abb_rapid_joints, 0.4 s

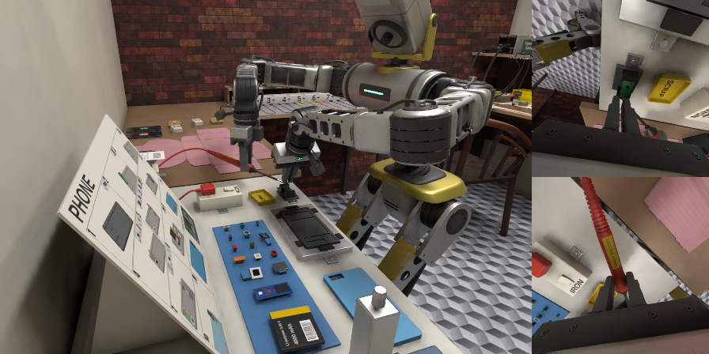R joints 96 36 -96 105 -87 87 -71, 426 -124 69, 1 -1 -100, -65 -76 0, 22. L joints 90 29 -98 117 91 -53 -10, 339 -39 49, -5 -50 -86, 99 -10 0, 5. Torso joints 317. Base. Camera 743 719 409, -38 -84 -39, -91 41 0
T_ROB_R: MoveAbsJ [95.8,36.5,-95.9,105.3,-86.8,86.6,-70.6], vmax, fine, tool0;
T_ROB_R: g_MoveTo 22.0;
T_ROB_L: MoveAbsJ [89.8,29.0,-98.0,116.7,91.3,-53.1,-10.0], vmax, fine, tool0;
T_ROB_L: g_MoveTo 5.4;
Set_torso [316.5];
Set_base [0.0,0.0,0.0];

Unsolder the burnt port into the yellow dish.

T_ROB_R: MoveAbsJ [96.1,38.1,-95.6,106.0,-86.6,87.0,-71.5], vmax, fine, tool0;
T_ROB_R: g_MoveTo 0.0;
T_ROB_L: MoveAbsJ [89.8,29.4,-97.3,108.8,93.8,-52.1,-12.2], vmax, fine, tool0;
T_ROB_L: g_MoveTo 7.2;
Set_base [-0.2,0.0,0.0];
